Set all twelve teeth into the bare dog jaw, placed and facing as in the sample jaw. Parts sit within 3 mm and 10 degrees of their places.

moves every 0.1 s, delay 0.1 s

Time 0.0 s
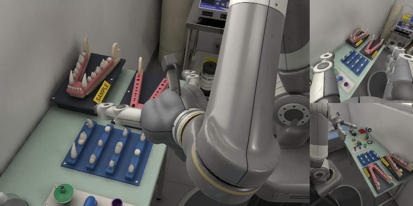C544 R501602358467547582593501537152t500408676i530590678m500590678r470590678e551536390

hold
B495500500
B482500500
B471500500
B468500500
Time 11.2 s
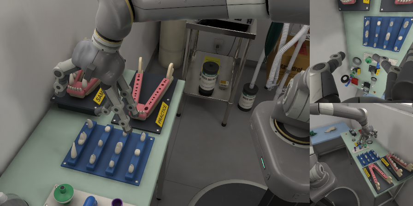C544 R461632384464593499590535475074t500442676i530625657m500540678r470625657e573543345

R494509499t500510500m500488500
R494509498499500501500t500511500m500488500
R494509498t500512500m500489500
R495509498t500512500m500495500
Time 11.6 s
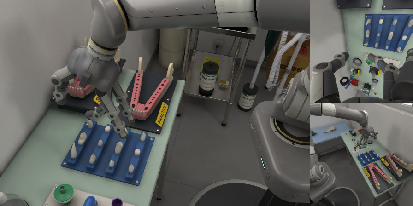C544 R458636383464593499590535474048t500454676i530625657m500526678r470625657e570545344

R494509498t500512500m500496500
R494509498t500513500
R494509498t500513500m500498500
R494509498500500501500t500506500
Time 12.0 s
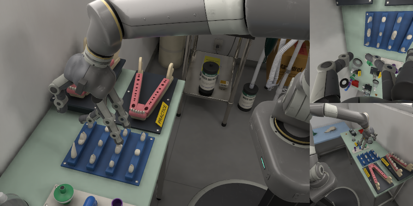C544 R456640382464593499590535474029t500468676i530625657m500521678r470625657e566547343

R495509498t500505498i500498502m500490497r500498502
R495509498t500504500i500501500m500499500r500501500
R494509498t500505498i500499501m500495498r500499501
R494509498t500511497i500495504m500489495r500495504
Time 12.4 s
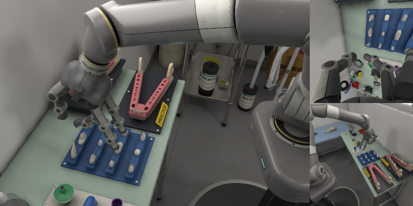C544 R453644381463593499590536474017t500475676i530625657m500516677r470625657e563549342

R495509498t500500501i500500499m500502500r500500499
R495508498t500502500i500501499m500498500r500501499
R496506498500500501500t500498502i500508493m500510504r500508492
R497504499i500508493r500508493
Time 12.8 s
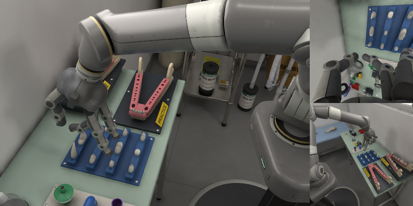C544 R451648380463593499590536474010t500479675i530619662m500513676r470619662e561551341

R499502500i500505496m500506502r500505496
R499501500r500505496
R500501500r500501499
hold
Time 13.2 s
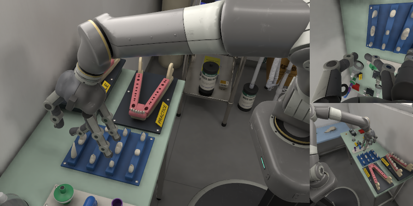C544 R450649380462593499590536474017t500478676i530624657m500519678r470625657e560552341

Rr500501499
hold
R500500500500500499500
R500501500499500496500
R499503500499500491500
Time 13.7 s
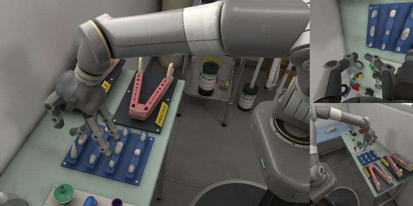C544 R450649380463593499590535474017t500478676i530625657m500519678r470623658e559552341

R498507500499499484500
R498513501499499479500
R498521501499500476500
R499526501499500477500
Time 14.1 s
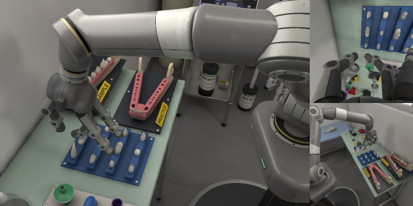C544 R450653380488599498596511475017t500478676i530625657m500519678r470623658e543563343

R499529501499500482500
R499528501499500488500
R500523500499499494500
R501517500
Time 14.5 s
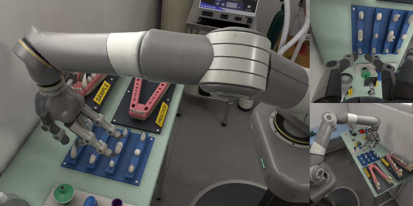C544 R450665380513599497596487475017t500478676i530625657m500519678r470623658e531574347

R501509500
R500504500
hold
hold
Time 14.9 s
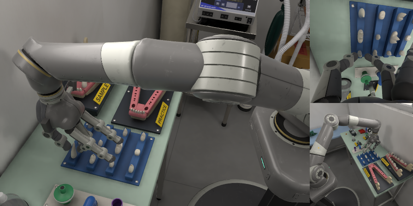C544 R451669380513599497596486475017t500478676i530625657m500519678r470623658e530575347

hold
R500501500t500505500m500495500r500501499
R499503500
Rt500506500m500495500
Rt500505500m500494500r500502498
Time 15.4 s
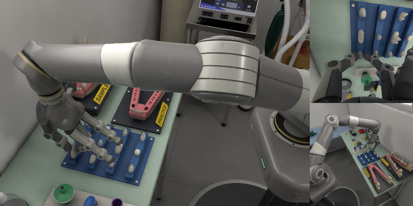C544 R450670380513599497596486475009t500483676i530625657m500515678r470623659e530576347

Rt500505500m500495500
Rt500502499m500496498r500502498
Rt500505497i500497503m500491495r500499500
Rt500509495i500493506m500486493r500496504
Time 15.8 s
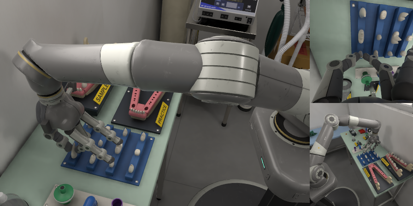C544 R450670380513599497596487475005t500484676i530624657m500513678r470621660e530576347

Rt500510496i500493506m500486494r500493506
Ri500492506r500493505
R500497500i500492506r500493505
R500491500i500492506r500493505
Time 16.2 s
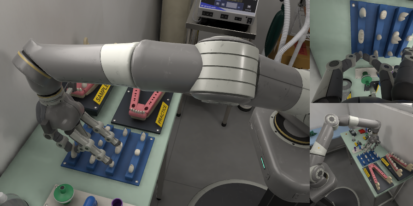C544 R450670380513599497596487475004t500485676i530615665m500513678r470612667e530575347

R500480500i500492505r500493505
R501470500i500492505
R503466502500501504500i500494504r500498501
R507468505500501508500i500493504r500501499
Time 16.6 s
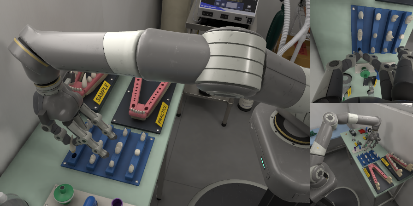C544 R450658381510599497596489475004t500485676i530605671m500513678r470606672e534569348

R517477512500501512500
R526487520500502516500i500498501r500498501
R537495528501504516500i500498501r500496502
R545498535502505514500
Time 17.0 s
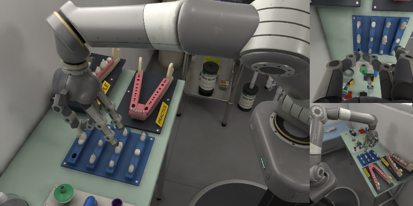C544 R461651389488599497595510472004t500485676i530601674m500513678r470605672e552554346

R550500539502505509500r500496502
R553501542502505502500i500498501r500496502
R552501543501505494500
R550502543500505486500r500496502
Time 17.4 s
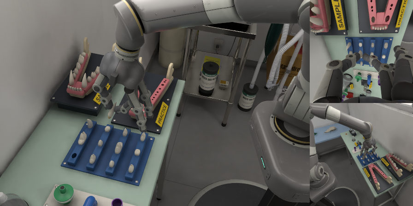C544 R483652407482598499592516465004t500485676i530599675m500513678r470600674e566542353

R543505539499505482500
R535509532497504482500
R523510522497503484500
R512511512497502488500
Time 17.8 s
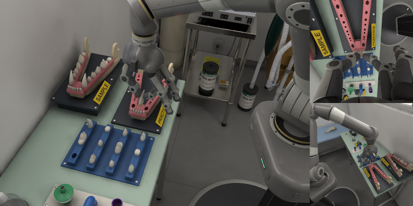C544 R499655421506600496591493459004t500485676i530598675m500513678r470598675e557545358

R504509505498500493500
R501506502500500497500
hold
hold
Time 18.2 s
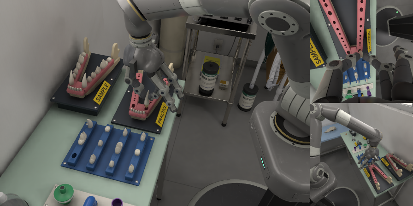C544 R500658422512599495590487459004t500485676i530598675m500513678r470598675e552548359

R500500500
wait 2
R500501500500500501500
R500502500501500503500
R500503500501500503500
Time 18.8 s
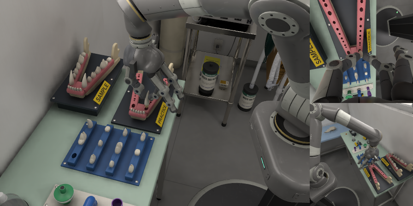C544 R500658423511599495590488459004t500485676i530598675m500513678r470598675e552548359

R501504499
R500505500
R500505500
R500504500
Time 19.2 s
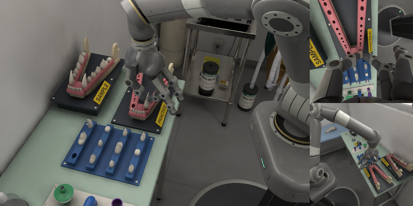C544 R500660422509600496591490459004t500485676i530598675m500513678r470598675e552548358

R500504500
R500505500
R500505500
R500503500
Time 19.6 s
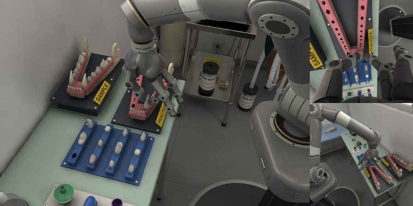C544 R500662422509600496591490459004t500485676i530598675m500513678r470598675e551549358

hold
hold
R500500500t500507497m500491496r500499500
R500501500t500502499m500497499
Rt500499500m500501500r500501500
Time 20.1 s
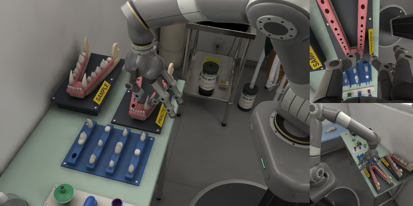C544 R500663422509600496591490459005t500485676i530598675m500513678r470597676e551549358

Rt500497500m500502500r500501500
R500497500t500496500m500503500
R500494500t500495500i500502499m500504500r500501499
R500488500i500514492m500504500r500514492
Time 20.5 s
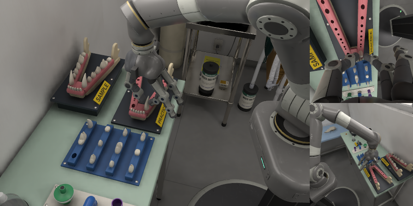C544 R500662422509600496591490459012t500481676i530599675m500516678r470598675e551549358

R500482500500500501500i500516490r500520487
R500480500501498503500i500514491r500520486
R499481499502495506500i500511492e525484504
R495486497503486510500i500510492r500508493
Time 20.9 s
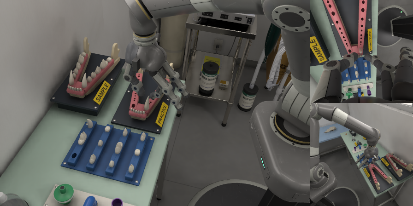C544 R500654422504600498592495462017t500479676i530617664m500519678r470619661e559543359

R491492495505476514500r500505496
R487497494508467516500i500505495
R484500493511460516500
R481501492512456512500i500503497
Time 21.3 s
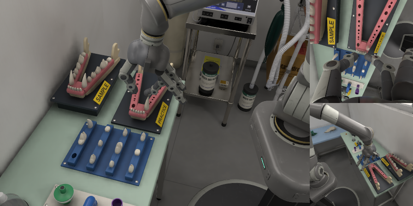C544 R494652420481598504598519510017t500479676i530621660m500519678r470624657e577534367

R480501492513455508500i500503497
R479500492514455505500i500503497
R479500492515456503500i500503497
R479500493515456502500i500503497
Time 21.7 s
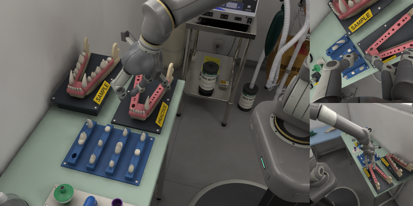C544 R485652416468595506566517573017t500479676i530620662m500519678r470624657e581531376

R479500493515456501500i500503497
R479499493516457501500
R480500492517457501500i500503497
R480500492518457501500i500507494
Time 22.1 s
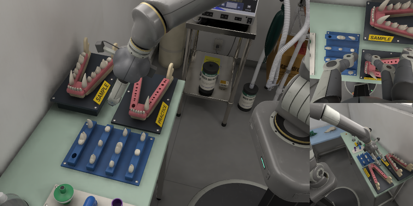C544 R475652413463593507505495600017t500479676i530618663m500519678r470624657e577532378

R480500492518458501500
R479500492518458498500i500508493
R478500493517458495500i500503497
R478504493515458490500
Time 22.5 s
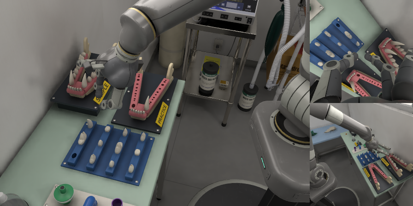C544 R466652409461592506443471577017t500479676i530625657m500519678r470624657e571534379

R479509494513459486500
R482519494509465485500
R486528496505473485500
R491531498502483488500
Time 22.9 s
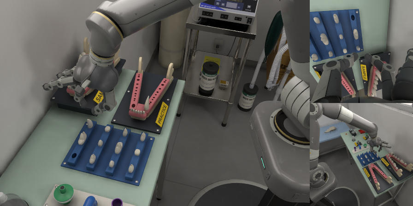C544 R458660406480598504408479532017t500479676i530625657m500519678r470624657e554542378

R495529499500492492500
R499519499
R501510500500500499500
R501504500
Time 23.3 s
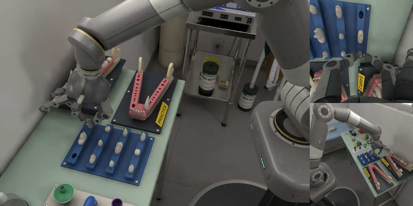C544 R457669406487599503404487525017t500479676i530625657m500519678r470624657e546547378

hold
hold
hold
R500501500t500504500m500496500
R500502500t500505500m500495500
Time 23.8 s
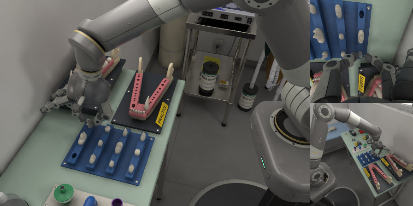C544 R457669406487599503404487525017t500479676i530625657m500519678r470624657e545548378

Rt500505500
Rt500505500m500495500
R500500500t500505500m500495500
Rt500501500m500499500
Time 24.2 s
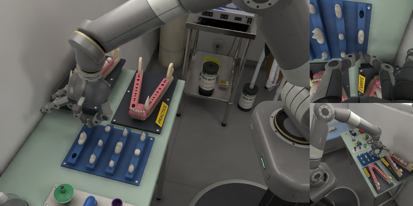C544 R457670406487599503404487525007t500484676i530625657m500514678r470624657e545548378

Rt500503498i500498502m500495497r500499501
Rt500507497i500493506m500489495r500495504
Rt500509496i500493506m500485494r500493506
Rt500509496i500492506m500487494r500492506
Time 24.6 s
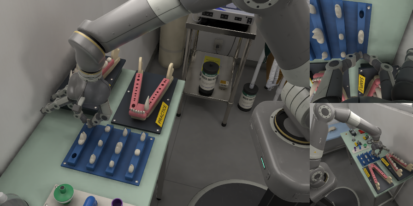C544 R457670406487599503404487525004t500485676i530621660m500513678r470621660e545548378

R500497500t500510496i500492506m500487494r500492506
R500491500i500492506r500492506
R500480500i500492505r500492505
R500470500500500501500i500492505r500492505e513491497
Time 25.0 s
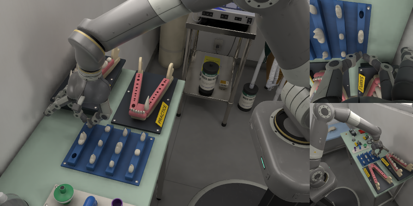C544 R457667406487599503404487525004t500485676i530612667m500512677r470612667e547546378

R501465500500502503500i500492505r500492505
R503467501500505506500i500492505r500492505
R507478504498513510500i500492504m500487495r500492504
R511488506496523514500
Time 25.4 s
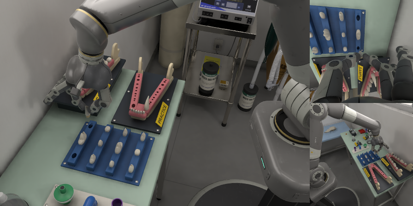C544 R458653406480598504407480531004t500485676i530602673m500512677r470602673e558540378

R515496507493532515500
R518499508489539514500i500496501r500496501
R518500509486543511500
R518500510485543507500
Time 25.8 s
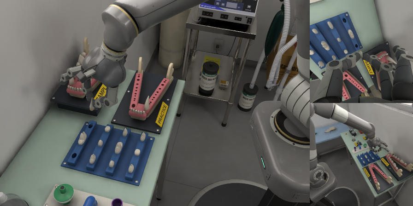C544 R465651410463593506441471575004t500485676i530595676m500512678r470595676e570534379

R518501510484543502500
R517500510483543500500
R517500510484544499500
R517500510485544498500e500502487
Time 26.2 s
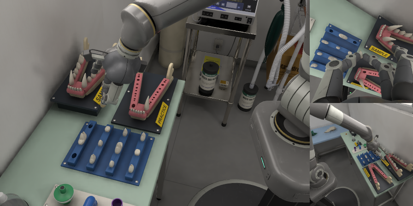C544 R472651415464593508503493600004t500485676i530594676m500512678r470594676e574533376

R517500510485544499500e498503486
R517500510486544499500
R517500511487545496500
R517500511488546492500
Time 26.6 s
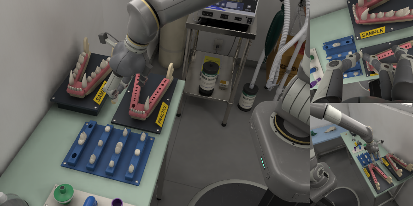C544 R480651419472596508565513575004t500485676i530594676m500512678r470594676e572535370

R515501510489545488500
R514502510491543485500
R511507509493537483500
R508511507495529483500
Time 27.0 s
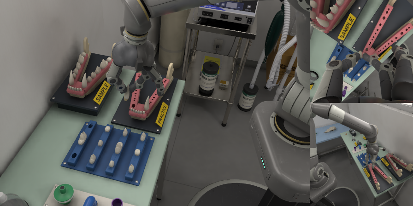C544 R488652424495600505599504515004t500485676i530594676m500512678r470594676e556545360

R505513505496517487500
R503512503497508491500
R501508502
R500504500
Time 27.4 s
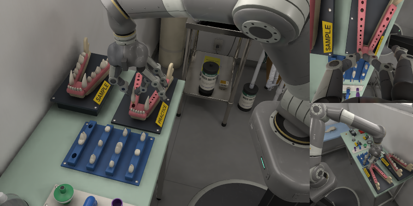C544 R490657425513599499599487492004t500485676i530594676m500512678r470594676e544553360

hold
hold
hold
hold
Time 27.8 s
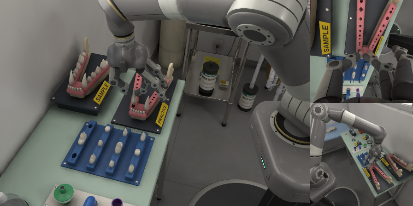C544 R490657425513599499599487492004t500485676i530594676m500512678r470594676e544553360

R501501500501501503500
R502502500502502506500
R502503500
R501504500501500502500
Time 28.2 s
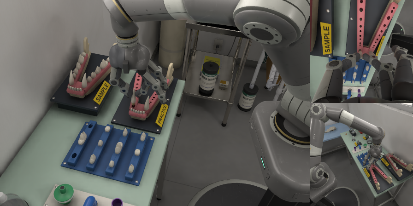C544 R490658425508600500599492491004t500485676i530594676m500512678r470594676e547551358

R499505500
R500505500
R501505500
R500506500
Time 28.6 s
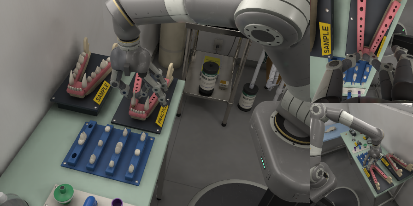C544 R490661425507600501599493491004t500485676i530594676m500512678r470594676e546552358

R500506500
R500505500
R500503500
hold
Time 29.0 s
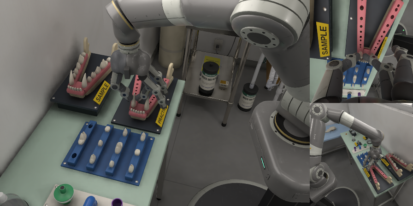C544 R490663425507600501599493491004t500485676i530594676m500512678r470594676e545553358

hold
R500500500t500507497m500490496
Rt500502499m500496499
Rt500499500m500501500
Rt500498500m500502500
R500498500t500497500m500503500
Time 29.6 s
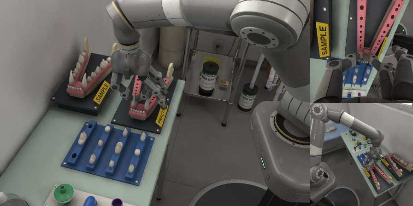C544 R490663425507600501599493491006t500484676i530594676m500514678r470594676e545553358

R500495500t500496500m500504500
R500488500t500495500i500513493m500505500r500514493
R500482499i500517491r500517491
R500480497501500503500i500521488r500520488
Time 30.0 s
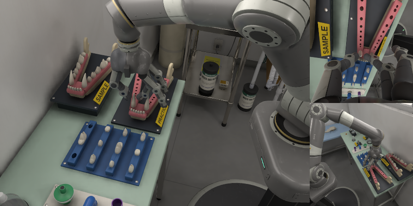C544 R490659425507600501599493491015t500480676i530600673m500518678r470601673e548551358

R500481494502500507500i500514491r500514490
R498486484502501511500i500511492r500511492e534482493
R496492475503502514500i500509493r500508494e541480492
R493497465502503514500e542484488
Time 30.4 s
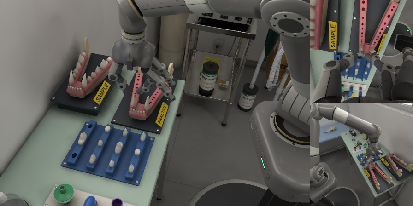C544 R489652420494600503599506490018t500478676i530619661m500520678r470619661e562543355

R491499457500504514500r500504497
R489501452498504511500
R487501447496504506500
R485506446495504499500
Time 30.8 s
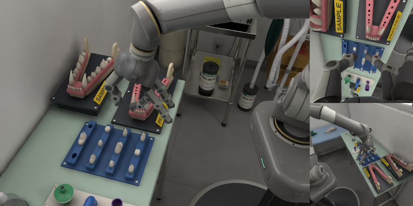C544 R485652401476597503596524484018t500478676i530624657m500520678r470625657e575542347

R484514445494504491500
R485525451495504486500
R487535461497503483500
R491538474499502484500
